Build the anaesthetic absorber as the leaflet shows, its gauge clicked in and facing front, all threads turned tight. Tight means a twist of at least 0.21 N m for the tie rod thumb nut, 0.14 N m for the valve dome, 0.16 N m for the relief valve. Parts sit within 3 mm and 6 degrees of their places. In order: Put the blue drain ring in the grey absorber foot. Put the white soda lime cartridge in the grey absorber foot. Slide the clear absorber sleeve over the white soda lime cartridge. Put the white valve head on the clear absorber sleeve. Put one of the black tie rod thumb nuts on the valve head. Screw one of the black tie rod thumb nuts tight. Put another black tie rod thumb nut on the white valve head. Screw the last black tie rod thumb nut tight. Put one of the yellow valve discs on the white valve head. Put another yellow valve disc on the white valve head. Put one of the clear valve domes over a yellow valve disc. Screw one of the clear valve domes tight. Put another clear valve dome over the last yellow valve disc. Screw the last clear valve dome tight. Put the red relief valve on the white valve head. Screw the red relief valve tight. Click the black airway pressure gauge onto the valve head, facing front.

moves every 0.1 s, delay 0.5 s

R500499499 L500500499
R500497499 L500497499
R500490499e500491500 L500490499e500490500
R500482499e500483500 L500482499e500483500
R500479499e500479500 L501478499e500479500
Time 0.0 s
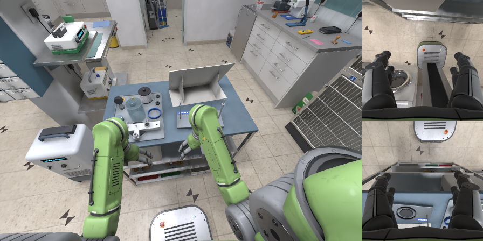C553 R517648319500600500402500481126t518426647i518574647m482574647r482426647e545613253 L448648304500600500598500519126t518574647i518426647m482426647r482574647e448612232 E489553

R501482499e500482500 L501482499e500482500
R501489499e500489500 L500489499e500489500
hold
L500499500
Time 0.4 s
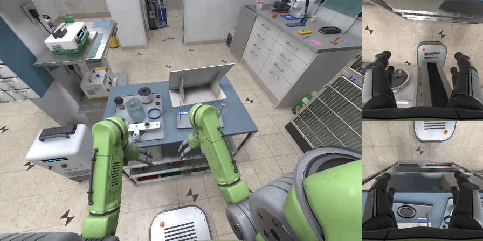C553 R517647319500600500402500481126t518426647i518574647m482574647r482426647e545613253 L447647304500600500598500519126t518574647i518426647m482426647r482574647e448612232 E489553

hold
hold
R500500501 L500499500t500499500i500501500m500501500r500499500
R497502507501500500500 L497496507501500500500t500494500i500506500m500506500r500494500
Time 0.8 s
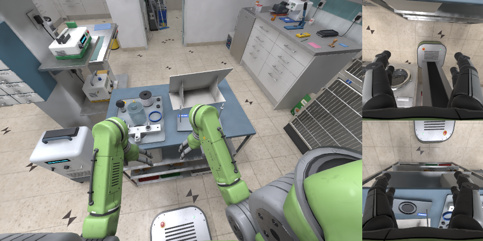C553 R517647319500600500402500481126t518426647i518574647m482574647r482426647e545613253 L447647304500600500598500519126t518574647i518426647m482426647r482574647e448612232 E489553

R495506516502500500500 L494493515t500488500i500512500m500512500r500488500
R491514527504500499500 L493492520502500500500t500489500i500512500m500512500r500488500
R489522537506500499500e490517523 L492492524502500501500t500491500i500511500m500511500r500489500
R486529545509500499500e489519524 L488487534503499501500t500494500i500504500m500504500r500496500
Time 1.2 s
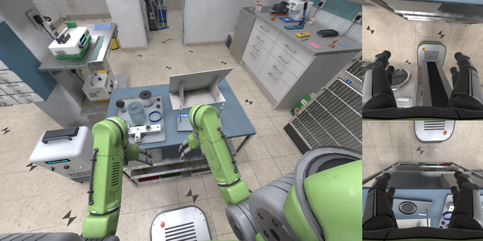C553 R517647319500600500402500481126t518426647i518574647m482574647r482426647e545612253 L448647304500600500598500519126t518574647i518426647m482426647r482574647e448611232 E489553

R485532549511500499500e488522524 L484479544504499501500t500495500i500504500m500504500r500496500
R486531548512500499500 L481475551506499501500t500493502i500520501m500520501r500480501
R490525544512500499500 L480474554507499501500t500504500i500501500m500501500r500499500
R497516537510500499500e496509508 L479475555507499502500t500501499i500498499m500498499r500502499e491486547
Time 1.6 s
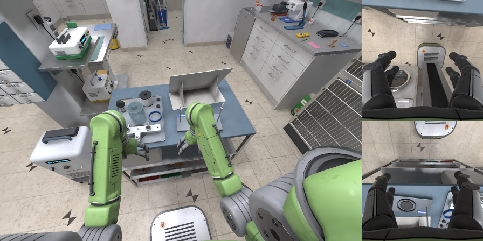C553 R514652328501600503402502481126t518426647i518574647m482574647r482426647e543616258 L445644311500600502598500519107t518562647i518439647m482439647r482561647e448611238 E489553

R505505530509500500500e499500505 L480475555508499502500r500508499e491484545
R517490520509500500500e503502502 L480475555509499502500t500498499e490480542
R527477510509500499500e507505496 L480475555509499502500e490476540
R535464500510500498500 L480475555509499501500e489478540
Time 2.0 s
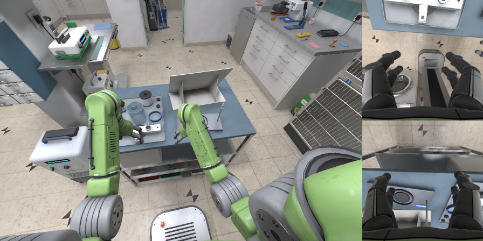C553 R509664347503599517402507481126t518426647i518574647m482574647r482426647e538624269 L438636330499600507598500520088t518554648i518451648m482451648r482549648e447607254 E489553

R540456492510500498500 L480475556509499501500
R542452487509500499500 L480477556509499502500
R543452487506500499500 L480478556509499502500
R546452491504500499500 L480479555508499501500
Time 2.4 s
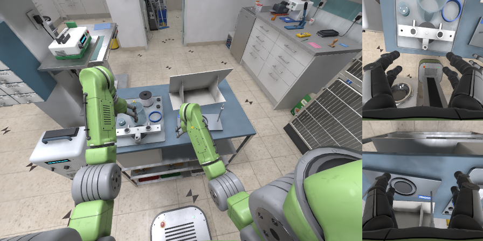C553 R513665359504596529402510482126t518426647i518574647m482574647r482426647e537626272 L430627354496599516598500522096t518556646i518445646m482445646r482555647e443600272 E489553

R547454496501501499500 L482481551507499501500
R547458501 L485485543
R546463506 L488489535504500501500
R541471509 L491494525
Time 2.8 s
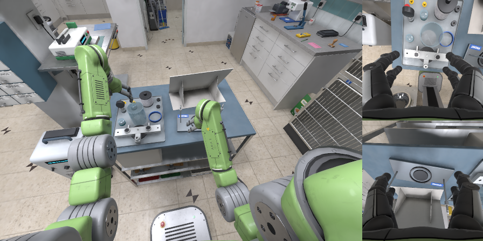C553 R529647357505591542402513483126t518426647i518574647m482574647r482426647e542626265 L421618378494596526597500523096t518556646i518444646m482444646r482556647e438590290 E489553

R535478509500500499500 L494499516503500500500
R526487507 L497501507
R517493504
R508498501
